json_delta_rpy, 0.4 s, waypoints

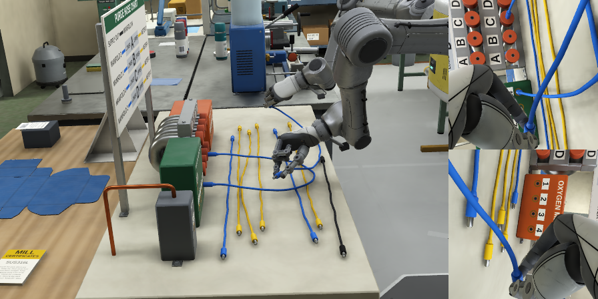R 615 -405 86, 51 -61 -60, 77 64 -1, 1, tips 16 38 135, 17 62 135, 7 49 68, -11 47 60. L 618 223 88, 51 62 -60, -77 64 0, 2, tips 16 -36 135, 17 -59 136, 7 -49 68, -11 -46 60. Base. Camera 702 1628 724, 4 -93 -37, -100 -2 -5

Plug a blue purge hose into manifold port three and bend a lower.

{"right": {"position": {"x": 48.7, "y": 89.4, "z": 3.3}, "rotation": {"roll": 0.6, "pitch": 0.9, "yaw": 13.4}, "grip": 0.00, "thumb": {"thumb_x": 4.0, "thumb_y": 31.9, "thumb_z": -13.9}, "index": {"index_x": 6.2, "index_y": -29.7, "index_z": -14.7}, "middle": {"middle_x": -0.1, "middle_y": -0.3, "middle_z": -0.1}, "ring": {"ring_x": 0.0, "ring_y": 0.1, "ring_z": 0.0}}, "left": {"position": {"x": 47.0, "y": 2.5, "z": 3.4}, "rotation": {"roll": -0.7, "pitch": 1.0, "yaw": -13.8}, "grip": 0.00, "thumb": {"thumb_x": 4.0, "thumb_y": -33.0, "thumb_z": -14.0}, "index": {"index_x": 6.0, "index_y": 31.0, "index_z": -16.0}, "middle": {"middle_x": 0.0, "middle_y": 0.0, "middle_z": -0.1}, "ring": {"ring_x": 0.0, "ring_y": 0.8, "ring_z": 0.6}}, "base": {"forward": -0.1, "left": 0.0, "turn_left": 0.0}}
